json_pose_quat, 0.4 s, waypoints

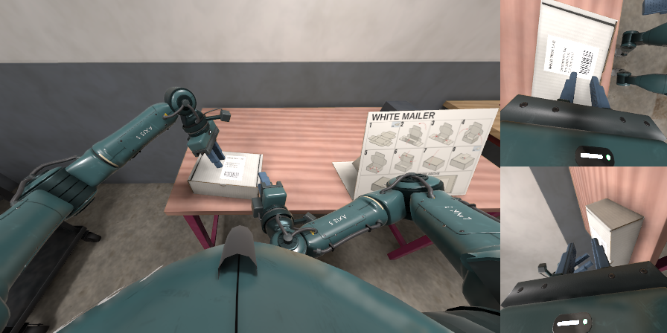R 398 -54 147, 96 11 -25, -26 4 -97, 30. L 498 75 139, -6 -34 -94, -99 17 0, 26. Base. Head -3 47. Camera 109 -4 523, 68 -4 -73, -5 -100 0
{"right": {"position": [0.398, -0.054, 0.147], "rotation": [0.470, -0.572, 0.546, -0.392], "gripper": 0.030}, "left": {"position": [0.498, 0.075, 0.139], "rotation": [0.134, 0.636, -0.752, 0.112], "gripper": 0.026}, "base": [0.000, 0.000, 0.000], "head": [-0.052, 0.822]}

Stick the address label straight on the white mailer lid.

{"left": {"position": [0.517, 0.122, 0.199], "rotation": [0.133, 0.636, -0.752, 0.112], "gripper": 0.050}, "head": [-0.050, 0.822]}
